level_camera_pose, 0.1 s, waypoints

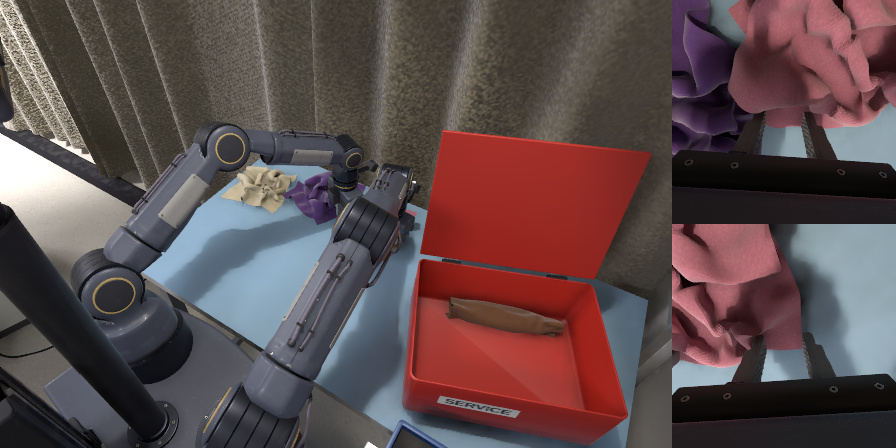R 138 846 749, 2 100 2, 77 0 -64, 40. L 24 848 850, 0 100 0, 49 0 -87, 40. Base. Camera 868, 0 72 70, 100 0 0
R534712437502600502577500436040 L506712463500600500549500413040 B500500500

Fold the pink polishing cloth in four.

R534713437502600502578500437040 L506713463500600500549500413039
